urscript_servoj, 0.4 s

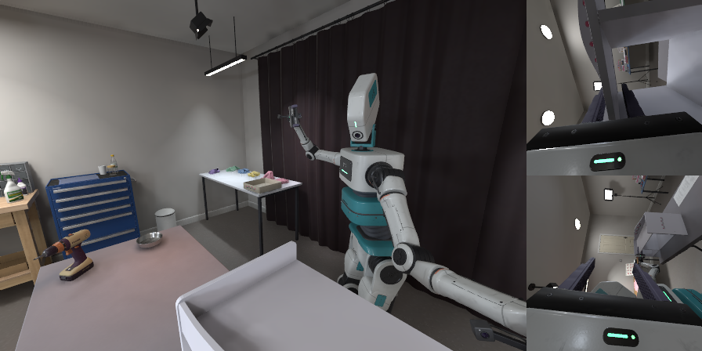R joints 91 55 -33 88 -29 75 66, 379 -161 754, -3 100 -1, -9 -1 -100, 90. L joints 10 50 102 58 62 -61 17, 202 958 361, 72 69 0, 0 0 -100, 36. Torso joints 401. Base. Camera 455 1104 703, 9 -97 -22, -100 -8 -3
servoj([1.5850, 0.9557, -0.5846, 1.5310, -0.4992, 1.3029, 1.1546]) # right
rq_move(76) # right
servoj([0.1748, 0.8717, 1.7842, 1.0091, 1.0784, -1.0633, 0.2956]) # left
rq_move(183) # left
set_torso([0.401])
set_base([0.000, 0.000, 0.0000])

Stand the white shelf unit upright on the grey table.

servoj([0.0804, 0.7205, 1.9290, 1.3089, 1.1017, -1.2440, 0.4053]) # left
set_base([0.000, 0.000, -0.0001])
